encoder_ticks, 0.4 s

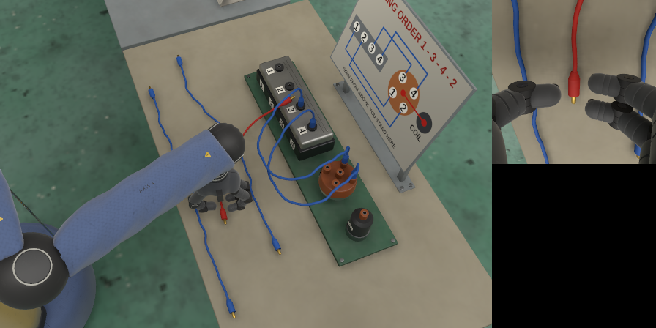R joints -59 32 57 99 -77 -29 123, 19 -828 45, 1 -3 -100, 21 -98 3, 25, tips 0 -25 159, 15 23 160, -15 23 160. Torso joints 930. Base. Camera -581 -921 1251, 52 2 -85, 3 -100 -1
1372,2409,2702,3180,1166,1718,3448,25,0,-25,159,15,23,160,-15,23,160,930,0,0,2048

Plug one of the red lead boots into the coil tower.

1392,2409,2665,3145,1201,1702,3397,14,0,-19,156,15,18,158,-15,18,159,930,0,0,2048
